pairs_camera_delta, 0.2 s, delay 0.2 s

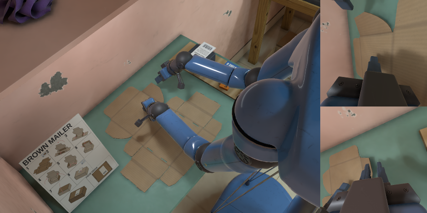R 0 -134 1477, -46 28 85, 71 -45 53, 22. L -66 7 1431, -30 -6 95, 45 87 20, 0. Base. Camera 1195, -10 -58 -81

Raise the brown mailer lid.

R: position x=+22 y=+7 z=+6 rotation rx=-9.2 ry=-17.1 rz=+18.6 | L: position x=+80 y=+36 z=-40 rotation rx=+4.1 ry=-2.5 rz=+1.3 grip=+1 | base forward=-1 left=+0 turn_left=+0.0
